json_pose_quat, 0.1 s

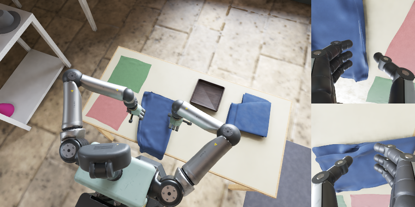R 470 -141 147, 0 1 -100, -100 1 0, 41, tips 0 -30 145, 23 29 147, 0 29 147, -23 29 147. L 431 121 148, 1 -5 -100, -10 99 -5, 41, tips 0 30 145, 23 -28 146, 0 -29 146, -23 -29 147. Base. Camera 80 -203 1443, 34 17 -93, 37 -93 -3
{"right": {"position": [0.470, -0.141, 0.147], "rotation": [0.002, -0.705, 0.710, 0.002], "gripper": 0.041, "thumb": [0.000, -0.030, 0.145], "index": [0.023, 0.029, 0.147], "middle": [0.000, 0.029, 0.147], "ring": [-0.023, 0.029, 0.147]}, "left": {"position": [0.431, 0.121, 0.148], "rotation": [0.001, -0.050, 0.998, -0.025], "gripper": 0.041, "thumb": [0.000, 0.030, 0.145], "index": [0.023, -0.028, 0.146], "middle": [0.000, -0.029, 0.146], "ring": [-0.023, -0.029, 0.147]}, "base": [0.000, 0.000, 0.000]}

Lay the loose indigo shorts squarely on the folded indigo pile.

{"right": {"position": [0.468, -0.140, 0.144], "rotation": [0.002, -0.645, 0.764, 0.009], "middle": [0.000, 0.029, 0.146], "ring": [-0.023, 0.028, 0.146]}, "left": {"position": [0.432, 0.121, 0.146], "rotation": [0.005, -0.049, 0.998, -0.029]}}
